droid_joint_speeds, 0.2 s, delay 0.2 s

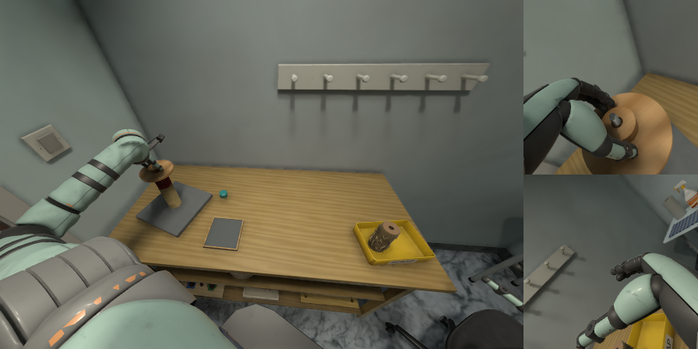R joints -13 25 4 130 29 -22 106, 429 -271 309, 68 72 11, 73 -68 -4, 81, tips 13 -10 103, 18 89 104, 3 90 105. L joints -24 65 37 104 66 -102 125, 289 689 260, 35 5 -94, 12 -99 0, 59, tips 13 -4 105, 18 -75 105, 3 -76 105. Torso joints 341. Base. Head 33 40. Camera 82 48 678, 62 42 -67, 54 -84 -2

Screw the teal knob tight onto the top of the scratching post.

[0.00, 0.00, 0.00, 0.00, 0.00, 0.00, 0.00, 0.00, 0.000, 0.000, 0.000, 0.000, 0.000, 0.000, 0.000, 0.000, 0.000, 0.02, 0.28, 0.20, 0.03, 0.42, -0.22, -0.22, 0.10, 0.000, 0.000, 0.000, 0.000, 0.000, 0.000, 0.000, 0.005, 0.000, 0.000, 0.000, 0.000, 0.00, 0.00, 0.00]
